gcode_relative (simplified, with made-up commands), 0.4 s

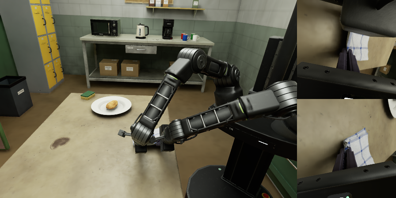R 491 -382 26, -43 -49 -76, -50 -57 65, 6. L 418 -321 28, -31 -58 -76, -51 -57 65, 3. Camera 977 112 618, -66 -61 -44, -69 72 4

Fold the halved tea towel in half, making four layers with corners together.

T1 G91 G1 X-2.0 Y-1.9 Z8.4 A0.3 B-0.3 C0.0 S25.5
T2 G91 G1 X-2.0 Y-1.2 Z8.2 A-0.2 B0.1 C0.0 S26.4
